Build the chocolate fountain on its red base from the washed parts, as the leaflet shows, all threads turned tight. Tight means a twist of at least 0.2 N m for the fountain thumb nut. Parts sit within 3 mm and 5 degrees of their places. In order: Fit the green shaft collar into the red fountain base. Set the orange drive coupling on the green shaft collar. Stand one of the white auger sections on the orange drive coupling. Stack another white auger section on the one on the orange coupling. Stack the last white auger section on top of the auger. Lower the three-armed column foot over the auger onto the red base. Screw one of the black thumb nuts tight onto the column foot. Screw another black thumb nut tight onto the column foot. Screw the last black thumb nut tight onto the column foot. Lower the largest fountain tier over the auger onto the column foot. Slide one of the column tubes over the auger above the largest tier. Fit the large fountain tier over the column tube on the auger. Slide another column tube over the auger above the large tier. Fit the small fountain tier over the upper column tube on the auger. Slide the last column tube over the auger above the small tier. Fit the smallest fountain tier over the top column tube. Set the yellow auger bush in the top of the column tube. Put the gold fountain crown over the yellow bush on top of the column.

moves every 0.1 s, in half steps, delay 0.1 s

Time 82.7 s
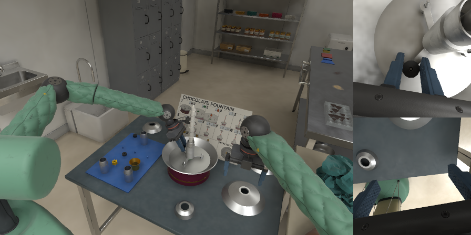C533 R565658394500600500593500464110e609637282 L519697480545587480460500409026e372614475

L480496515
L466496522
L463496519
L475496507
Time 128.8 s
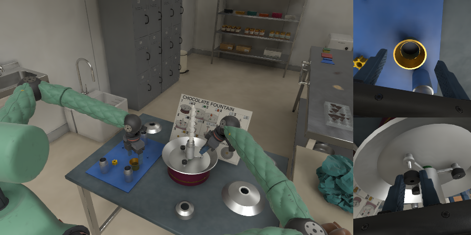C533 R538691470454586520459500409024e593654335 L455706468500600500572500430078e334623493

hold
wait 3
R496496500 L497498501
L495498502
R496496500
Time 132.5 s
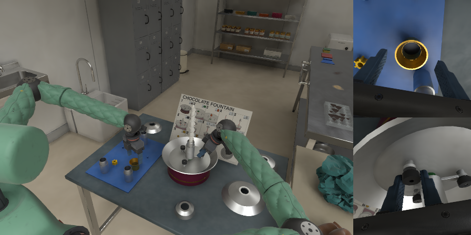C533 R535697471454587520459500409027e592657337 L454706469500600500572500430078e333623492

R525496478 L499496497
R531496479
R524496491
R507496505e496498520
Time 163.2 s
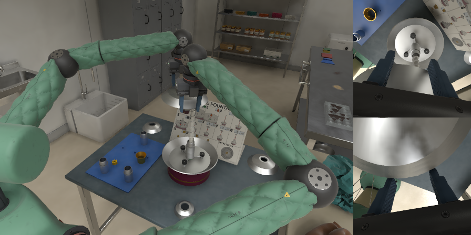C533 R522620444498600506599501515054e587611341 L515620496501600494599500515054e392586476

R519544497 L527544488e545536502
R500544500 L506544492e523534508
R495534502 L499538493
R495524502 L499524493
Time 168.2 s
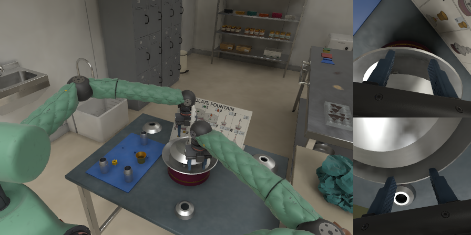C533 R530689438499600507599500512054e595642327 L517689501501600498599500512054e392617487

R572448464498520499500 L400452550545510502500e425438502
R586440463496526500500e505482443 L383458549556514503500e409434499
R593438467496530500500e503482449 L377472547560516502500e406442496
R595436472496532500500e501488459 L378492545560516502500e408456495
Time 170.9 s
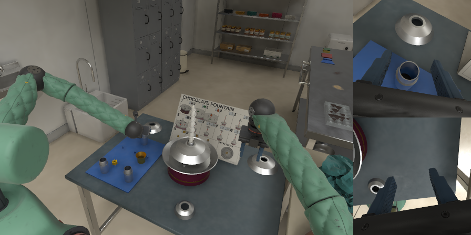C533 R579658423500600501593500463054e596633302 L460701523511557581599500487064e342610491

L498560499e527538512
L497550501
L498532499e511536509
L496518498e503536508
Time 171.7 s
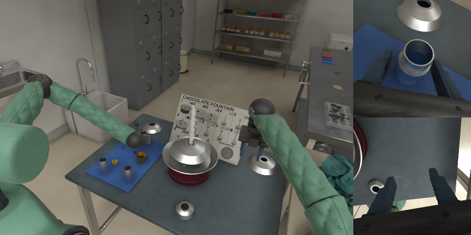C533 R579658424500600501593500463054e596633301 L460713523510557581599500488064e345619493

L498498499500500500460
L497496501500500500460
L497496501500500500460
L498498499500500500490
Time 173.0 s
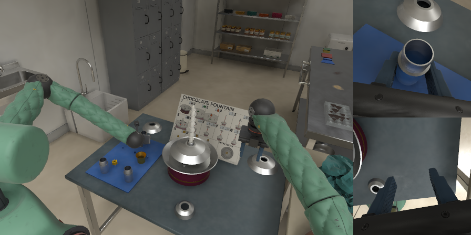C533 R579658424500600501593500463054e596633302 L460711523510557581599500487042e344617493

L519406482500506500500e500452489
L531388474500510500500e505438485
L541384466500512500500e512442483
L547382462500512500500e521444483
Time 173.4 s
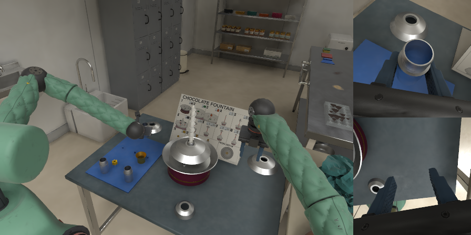C533 R579658423500600501593500463054e596633301 L464694519514557581598500482042e343608490

L550386461501512498500e522448484
L553388458501514498500e525450483
L556390452500516500500e529448480
L558390451500516500500e533450480
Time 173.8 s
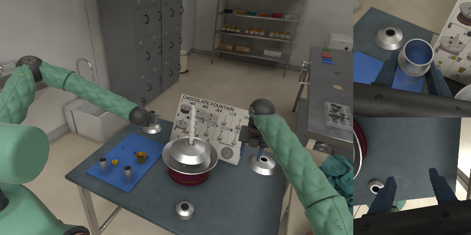C533 R579658424500600501593500463054e596633302 L476669511522557579596500473042e346594485

L561392450500516500500e537454479
L564394447500516500500e543456477
L566396444498516499500e547458477
L568402445501514498500e551462479
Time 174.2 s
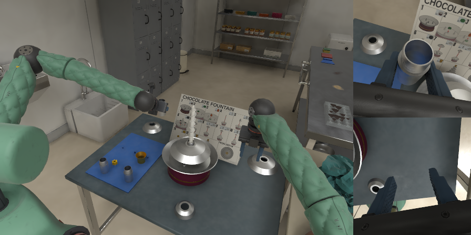C533 R579658423500600501593500463054e596633302 L492643498533557575592501460042e354579478

L571402442501514498500e559464475
L573408438500514500500e563468475
L576412437500514500500e566470474
L576422435501512498500e573474473
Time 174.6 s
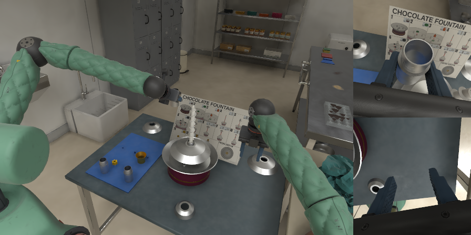C533 R579658424500600501593500463054e596633302 L509622485540558571587501450042e366569472

L572438440501510498500e574482476
L559460449501508498500e567492481
L540484463e553500488
L520504478
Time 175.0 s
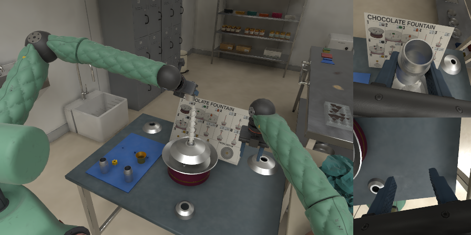C533 R579658423500600501593500463054e596633302 L523612474545557569584500445042e375565467

L505512493500502500500
L496508498
hold
L496496498
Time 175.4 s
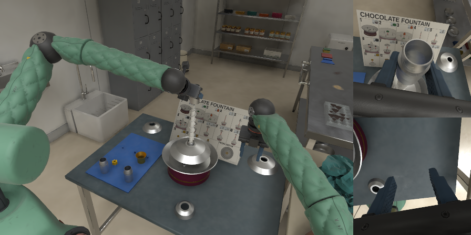C533 R579658424500600501593500463054e596633302 L526614472546557568583500444042e379566467

hold
L498500499
L496510498
L495524498
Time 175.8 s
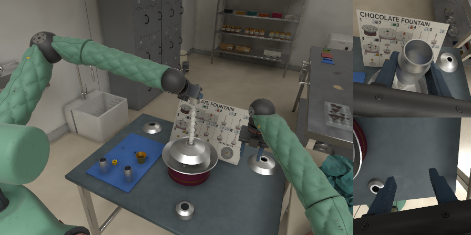C533 R579658423500600501593500462054e596633302 L526614471546557568583500444042e379566467

L495548498
L495572498e525534518
L496588498e529540519
L497590497e532544521
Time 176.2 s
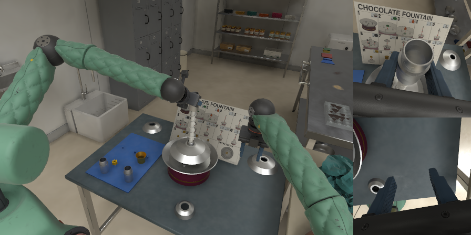C533 R579658424500600501593500463054e596633302 L526627471546557568583500444042e382572470

L496592498e532550523
L496592498e532552523
L496592498e534554522
L498584499e533552519
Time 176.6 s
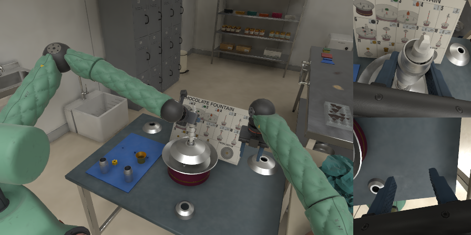C533 R579658424500600501593500463054e596633302 L526648471546557568583500444042e387581475

L496576498e530548515
L496560498
L496538498
L496522498
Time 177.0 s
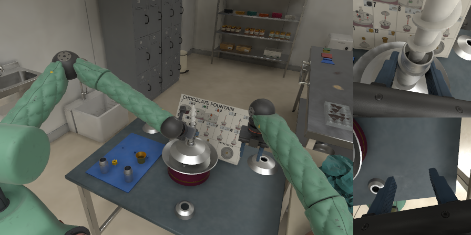C533 R579658424500600501593500463054e596633302 L525664471546557568583500444042e390588477

L498510499
L498500499
hold
hold
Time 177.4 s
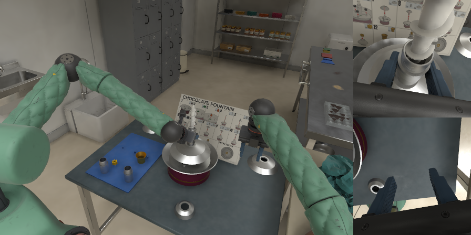C533 R579658424500600501593500463054e596633302 L526667471546557568583500444042e391589478

hold
hold
L496494498
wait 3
L497498501
L497500501
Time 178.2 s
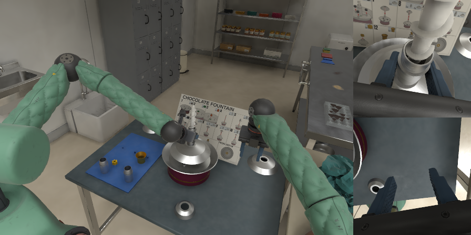C533 R579658424500600501593500463054e596633302 L525667471546557568583500444042e390589478

L497502501
L496504498
L496506498
L498508499
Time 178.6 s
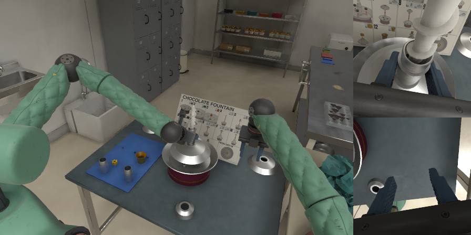C533 R579658424500600501593500463054e596633302 L525668471546557568583500444042e391589478

L496508498
L496506498
L496506498
L498504499
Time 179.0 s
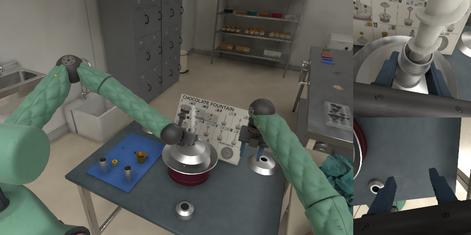C533 R579658424500600501593500463054e596633302 L525670471546557568583500444042e391591478

L498502499
hold
hold
L498496499
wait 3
L496498498501500498516
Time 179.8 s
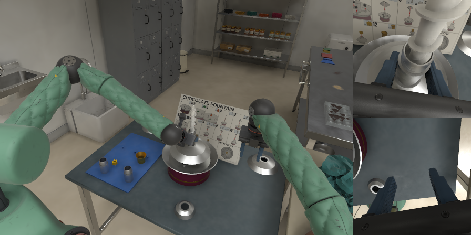C533 R579658424500600501593500463054e596633302 L526671471546557568583500444042e392591478

hold
L496498498500500500500
hold
L498496499
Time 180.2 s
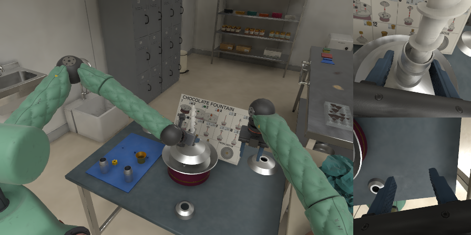C533 R579658424500600501593500463054e596633302 L525671471546557568583500444058e391592479

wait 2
R505504509500502500460 L491490490
R513516521500504500460 L483482479
R527536538500508500460 L474470465
R540554553500512500465 L466462457
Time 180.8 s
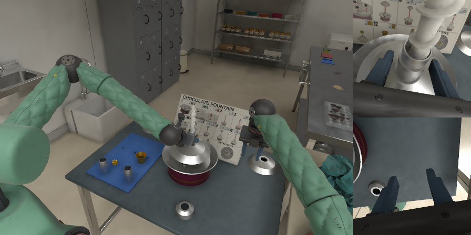C533 R581660426500600500592500461035e596633304 L524669469546557568583500444058e391590478

R552562566500516500500 L462470466497500503500
R560562578501520498500e497512577 L458488482491500505500
R563560585501522498500 L440514502485500509500
R566560588501524498500 L419534519478500516520e437518525
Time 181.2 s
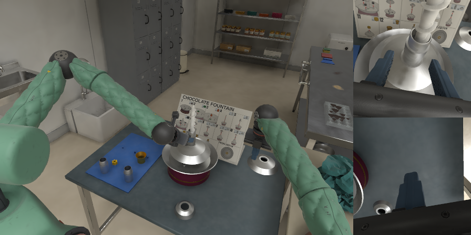C533 R594675443500600500586500448000e595637320 L515665462544561565583500444058e381587479

R563558585501526498500 L407550529469498521500
R566558583501526498500 L399558532460500526500
R568560584501524498500 L395564535456500531500
R564560583501522498500 L399564537456500531500
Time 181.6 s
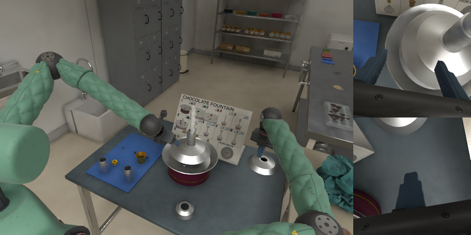C533 R607688460499600499576500435000e593640334 L497675468534580550583500444078e366591484

R565560581501520498500 L398566538454500530500e426558524
R557556573502518496500 L401566537457500529500
R544546559503514497500 L409562532462500527500
R533538540503510499500 L418560527468500523500
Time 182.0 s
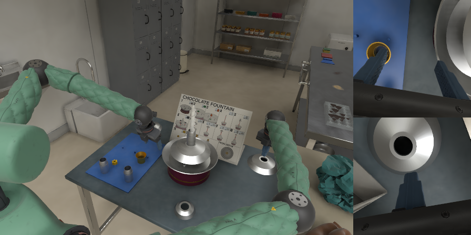C533 R623703479499600499564500423000e585647358 L473692477511598517583500444078e345605489

R517528521 L438554523476500516500e477548512
R504518506 L455546518484500512500
R498508499 L477532507492500508500
R498500499501500498500 L491522500
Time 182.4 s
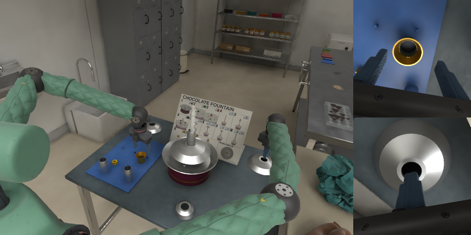C533 R626709483499600500561500421000e584649362 L461704482500600500583500444078e339612491

hold
L498502499
R496494498
hold
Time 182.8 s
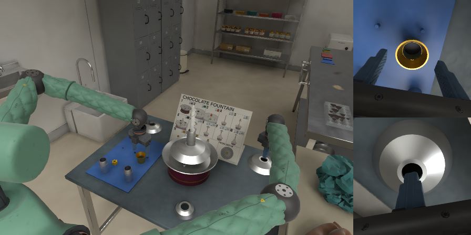C533 R626710483500600500561500421000e583649363 L460706482500600500583501444078e340613491

hold
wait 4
L496514498498498499500
L496530498
L496532500
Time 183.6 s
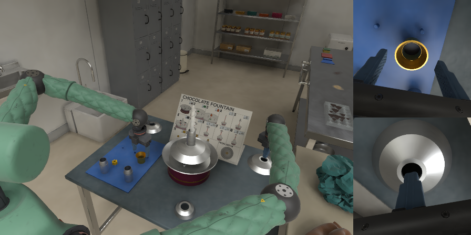C533 R626709483500600500561500421000e584649363 L460708482500600500583500445078e340615492

L498526499
R497494497 L498514499
Le510506502
L496496498
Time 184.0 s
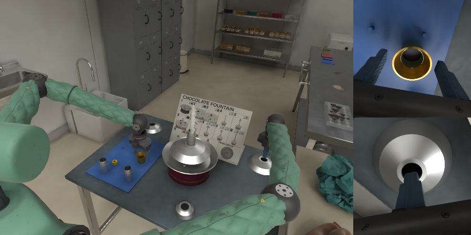C533 R626709483500600500561500421000e584649362 L460714482500600499583500445078e340617492

L497496497501500498460
R498496499 L498498499500500500460
L497498501500500500460
L498498499500500500460
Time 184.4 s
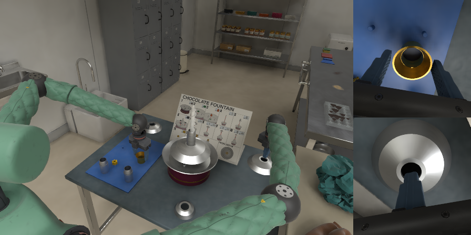C533 R626709483500600500561500421000e584649362 L460713482500600500583500444057e340617492

L498498499500500500490
L498498499500500500490
L498498499500500500490
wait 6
L498500499
hold
hold
L496490498
L496478500
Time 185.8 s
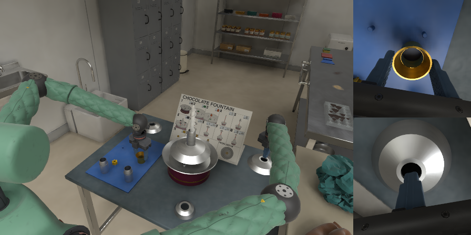C533 R626709483500600500561500421000e584649362 L460713482500600500583500445056e340617492

L484462506
L469452515e472486494
L459444530e460484491
L455442544e458488490
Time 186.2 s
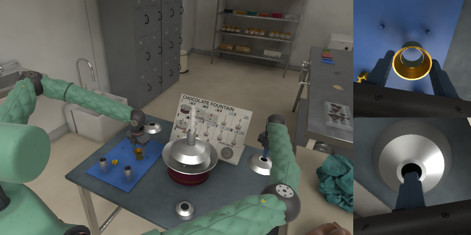C533 R626709483500600500561500421000e584649362 L456705484500600500583500445056e332613490

L475462548e482498496
L502490545500502500500e513512506
L532524536e548526515
L550546526e569530517
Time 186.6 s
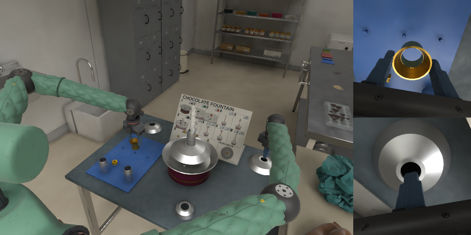C533 R626709483500600500561500421000e584649362 L453700495500600499583500444056e332613490

L548546515
L536540507
L517528501
L503520499
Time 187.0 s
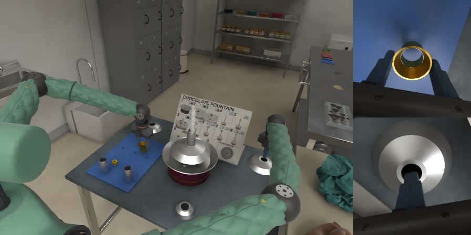C533 R626710483500600500562500421000e584649362 L462709498500600499583500444056e340617492

L498512499
L498508499
L498506499
L498504499
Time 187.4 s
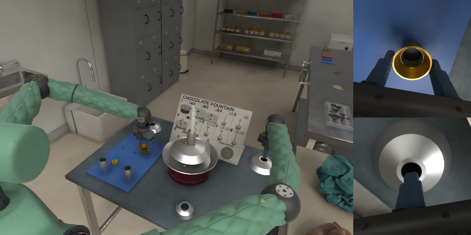C533 R626709483500600500561500421000e584649362 L463713498500600500583500444056e342619493

hold
hold
L498498499
hold
hold
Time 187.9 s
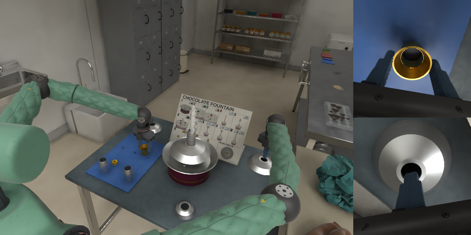C533 R626710483500600500561500421000e584649362 L463713498500600500583500444056e342620493

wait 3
L498496499
hold
L498498499500500500516
hold
hold
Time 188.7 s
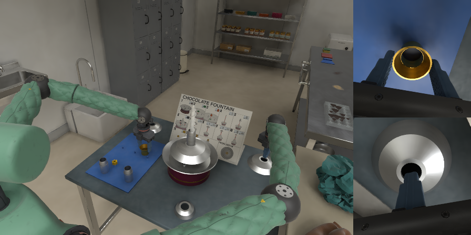C533 R626709483500600500561500421000e584649362 L463713498500600500583500444058e342620493

hold
L496496498
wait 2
R496498498 L498496499
R496512500 L498486499
R497526501 L499474502
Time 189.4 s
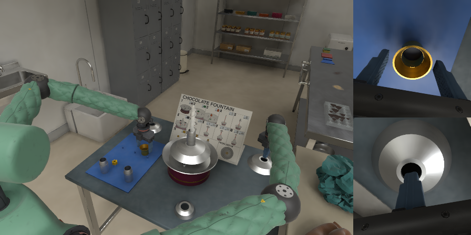C533 R626710483500600500561500421000e584650362 L463713498500600500583500444072e342619493

R497528501 L498468514500496500500
R497522501 L496470533500490500500
R496510498 L493474567497478501500e514504502
R496500498500498500520 L492482599495468502482e518510504
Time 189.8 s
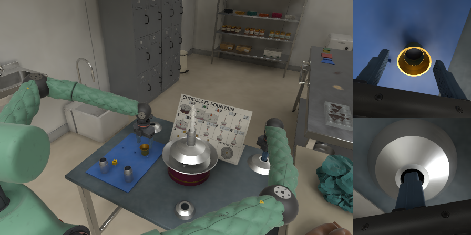C533 R626716483500600500561500421000e583652363 L463707503500600499586500449072e341617492

R498496499500494500500 L493488617495458502500e530520507
R498496499500490500500 L492494628493452501500e538526508
L492498628493452501500e544532508
L494502619495454502500e553532508
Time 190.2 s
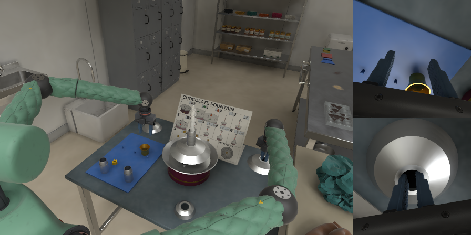C533 R626716483500600500565500424014e583652363 L462705526499600494597499474054e343619493

L493504600497464501500e553532508
L494500578498476499500e550528506
L495498550500486500500e541528505
R496496498 L497496531500492500500e533526504
